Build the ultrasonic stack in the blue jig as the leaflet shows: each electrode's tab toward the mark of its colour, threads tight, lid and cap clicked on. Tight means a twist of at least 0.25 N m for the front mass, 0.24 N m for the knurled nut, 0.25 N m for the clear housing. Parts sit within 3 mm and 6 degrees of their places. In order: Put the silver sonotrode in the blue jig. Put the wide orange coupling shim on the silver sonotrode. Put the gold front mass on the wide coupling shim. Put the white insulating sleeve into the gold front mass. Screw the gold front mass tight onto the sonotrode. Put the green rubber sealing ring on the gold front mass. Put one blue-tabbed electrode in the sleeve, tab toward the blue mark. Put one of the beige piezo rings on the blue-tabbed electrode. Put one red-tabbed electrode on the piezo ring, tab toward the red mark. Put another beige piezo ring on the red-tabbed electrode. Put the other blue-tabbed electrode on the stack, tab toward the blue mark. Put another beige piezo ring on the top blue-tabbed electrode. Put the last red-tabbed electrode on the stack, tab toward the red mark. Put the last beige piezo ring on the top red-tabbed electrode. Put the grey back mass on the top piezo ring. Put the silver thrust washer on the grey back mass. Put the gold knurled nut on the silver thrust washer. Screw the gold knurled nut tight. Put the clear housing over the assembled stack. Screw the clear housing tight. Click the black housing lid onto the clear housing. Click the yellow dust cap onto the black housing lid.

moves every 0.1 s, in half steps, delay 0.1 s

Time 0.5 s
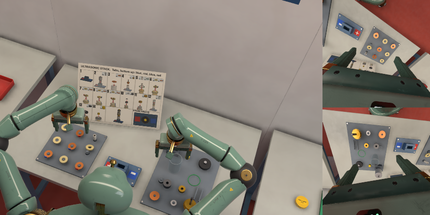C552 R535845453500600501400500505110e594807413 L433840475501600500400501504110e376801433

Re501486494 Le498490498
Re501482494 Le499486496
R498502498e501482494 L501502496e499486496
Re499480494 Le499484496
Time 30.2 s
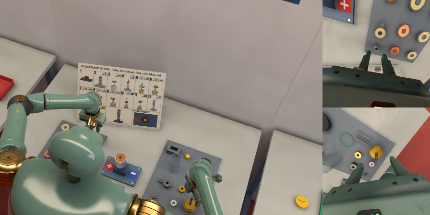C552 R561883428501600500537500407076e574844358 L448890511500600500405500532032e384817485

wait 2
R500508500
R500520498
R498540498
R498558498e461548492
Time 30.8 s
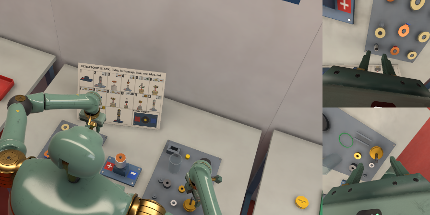C552 R561886427501600500537500407076e573845358 L448890511500600500405500533032e384817485

R498570498e451556492
R500572498e447554491
R500562500
R500548500
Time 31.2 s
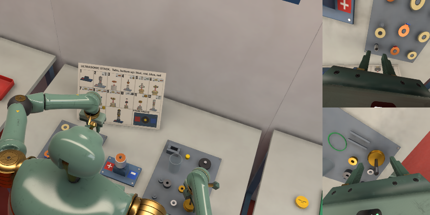C552 R561901427500600499537499407076e564855356 L448890511500600500405500532032e384817485

R500534500
R500522498
R500510498
hold
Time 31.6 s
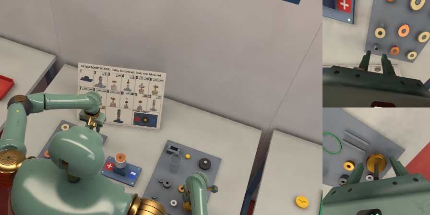C552 R561907427501600499537499407076e559860355 L448890511500600500405500532032e384817485

hold
R498498500500500498475
hold
R500500500500500500500
R500500500
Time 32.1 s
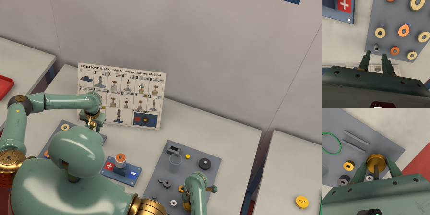C552 R561907427502600500537499407057e559860355 L448890511500600500405500532032e384817485

hold
R500500500500500500494
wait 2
R500488500 L500508500
R498474500 L500520500
R491452504500492500500e523482509 L498538500500500498500
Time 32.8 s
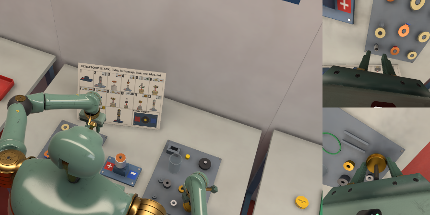C552 R561907427501600500537499407057e560859355 L448891511500600500405500532032e384817485

R479438512500482500500e528478520 L498552500
R456440525500462500500e528482541 L498554500
R431452536500442500500e520490559 L500546498
R415458545500428502500e510496576 L500532500
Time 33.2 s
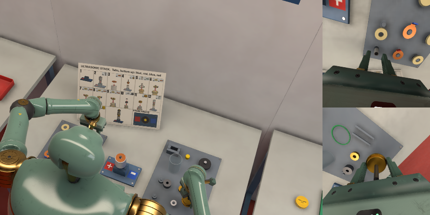C552 R556896430502600500549499413057e565856359 L448900511501600500405501532032e386822484

R408458550500422502500e513486591 L500520500
R405458551500420502500e518474600 L498510500
R406458550500420500500e513468605 L498504498500500500478
R406458550500420502500e503464609
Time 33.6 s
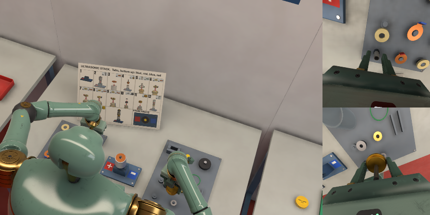C552 R538888440502600500587498451057e568853377 L448906511501600500405501532032e387825483

R406458550500420502500e493462611
R405458551500420502500e479464610
R405458551500420502500e467464607
R405458551500418502500e460460604
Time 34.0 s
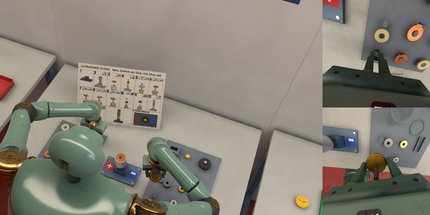C552 R519880450502600500600498506057e566845400 L448906511501600500405501532014e387825483

R405458551502418502500e447464597
R405458551502420500500e438464591
R406458550500422500500e433462584
R415462545500428502500e436464570
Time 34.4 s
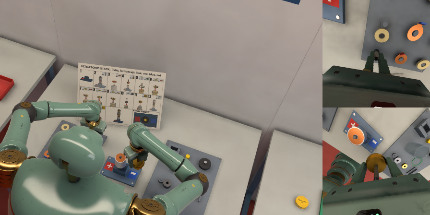C552 R499872461502600500580498560057e555838421 L448906511501600500405501532014e387825483

R426470540502438502500e438478552
R447492528502456502500e453496531
R466514517502472502500e468508514
R484526509500486502500
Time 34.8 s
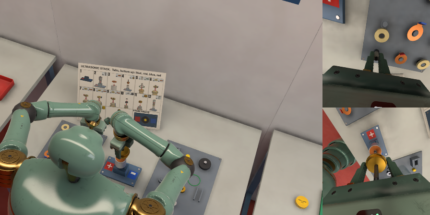C552 R485867469502600500547499588057e543832433 L448906511501600500405501532014e387825483

R496524501
R498514498
R498504500502500500500
hold
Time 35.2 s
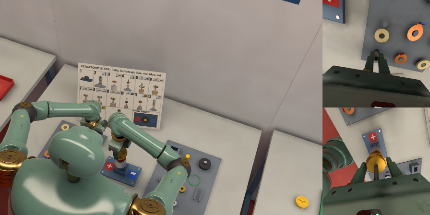C552 R483872470501600500542499591057e541836432 L448906511501600500405501532014e387825483

hold
R500498498
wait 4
R500502500
R500506498498500500500
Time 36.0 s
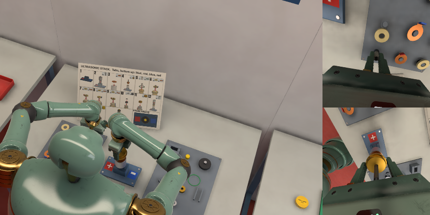C552 R483872470501600501542499591057e541836432 L448906511501600500405501532014e387825483

R500510498
R500510500
R500510500
hold
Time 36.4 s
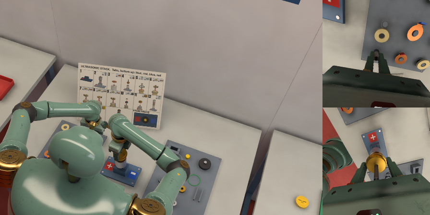C552 R483875470501600500542500591057e540838431 L448906511501600500405501532014e387825483

hold
hold
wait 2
R500502498500546500500
R500502498502592498500
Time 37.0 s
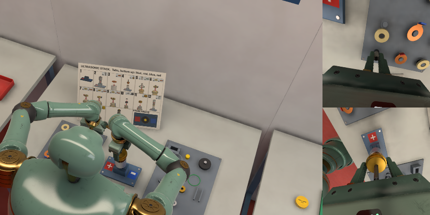C552 R483875470501600500542499591057e540838431 L448906511501600500405501532014e387825483

R500502498500612498500e513476507
R500502500500614500500
R500502500500616500500
R500502498500616498500
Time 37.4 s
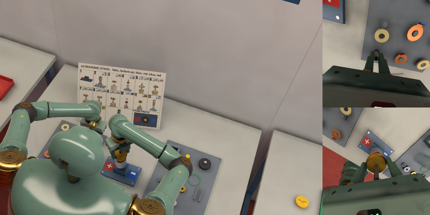C552 R483875470501600500591499541057e542833433 L448906511501600500405501532014e387825483

R500502498500614498500e509476506
R500502498500614498500 L500498500
R500502498500614498500
R500502498500614500500
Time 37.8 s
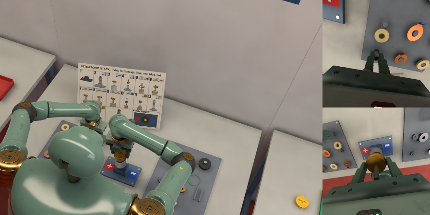C552 R483875470501600500592499460057e545827434 L448906511501600500405501532014e387825483

R500502498500614500500e505476505
R500502498500614500500
R498502498500614500500
R498502498500616500500
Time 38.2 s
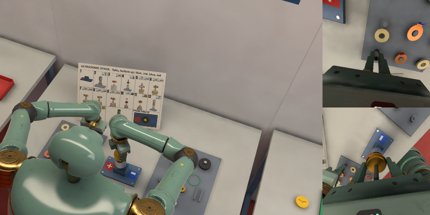C552 R483875470501600501533500406057e546821435 L448905511501600500405501532014e387825483

R498502498500616500500e501476506
R498502498500614500500
R498502498500614500500
R498502500500614500500
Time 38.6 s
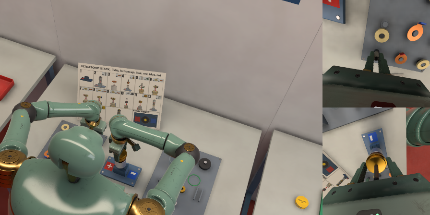C552 R483875470501600501452501412057e546815437 L448906511501600500405501532014e387825483

R498502500500614500500
R498502500500614500500e495478505
R498502500500614500500
R498502500500614498500
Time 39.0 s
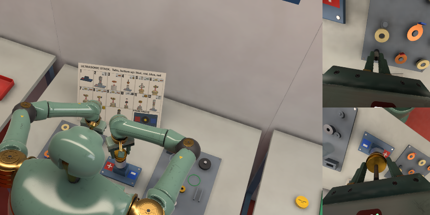C552 R483875470501600501403501475057e546809438 L448905511501600500405501532014e387825483

R498504500500614498500
R498504498500616500500
R500502498500616500500e493478505
R500502500500606500500
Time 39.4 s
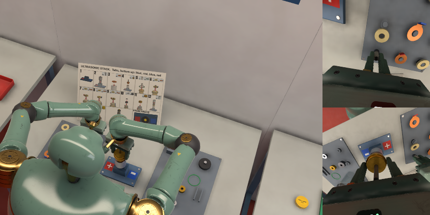C552 R483875470502600501416501555057e545802439 L448905511501600500405501532014e387825483

R500502500500568500500
hold
R498502498500504500500
hold
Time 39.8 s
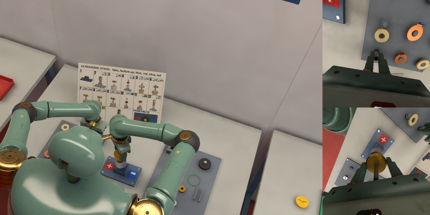C552 R483875470501600500454500589057e544799439 L448905511501600500405501532014e387825483

hold
R500498500500500500500
hold
hold
hold
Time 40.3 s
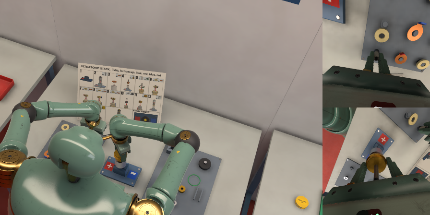C552 R483875470501600500455500589057e544799439 L448906511501600500405501532014e387825483

R498500498500500500515
R498500498500500500510
R500500498500496500500
R500500500500462500500
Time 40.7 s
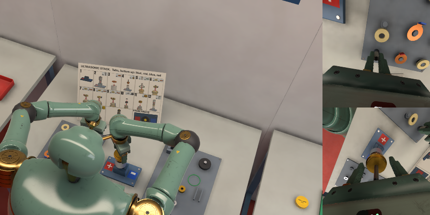C552 R483875470501600500455500589067e544799439 L448905511501600500405501532014e387825483

R500502500500422500500
R500502500500398500500
R500500500500392500500
R500500498500392500500
